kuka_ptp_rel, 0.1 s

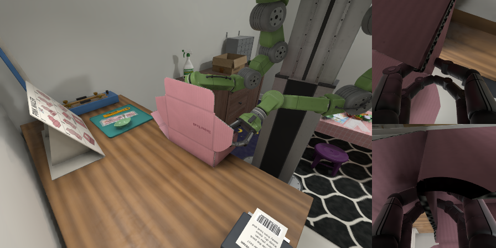R joints 27 -29 60 70 40 -94 -88, 506 -349 800, 42 1 -91, 1 100 2, 0, tips 19 -4 141, 18 9 141, -18 7 144, -18 -7 144. L joints -50 -38 58 76 -24 -58 -1, 489 -80 858, 81 -22 -54, 1 93 -36, 6, tips 17 5 142, 18 -17 144, -18 -5 141, -18 5 141. Torso joints 696. Base. Camera 989 162 1287, -60 -59 -54, -69 72 -1

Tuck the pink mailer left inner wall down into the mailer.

L: PTP_REL {A1 0.63, A2 -0.50, A3 -0.32, A4 0.60, A5 0.25, A6 1.84, A7 0.06}
L: GRIP(0.0)
